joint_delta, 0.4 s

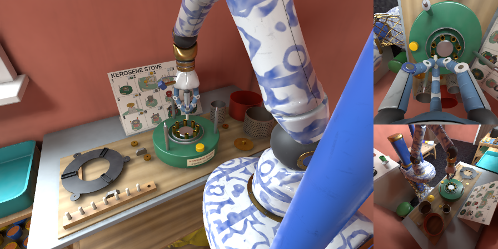R joints -57 23 -59 114 25 56 10, 446 61 994, -1 1 -100, 91 -41 -2, 5, tips 0 -10 146, 9 5 146, -9 6 147. Torso joints 539. Base. Camera -107 336 1366, 73 -36 -58, -46 -89 -3

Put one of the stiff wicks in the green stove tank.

R658600562428575498419495t500511494i487493492m513491491 B500500500
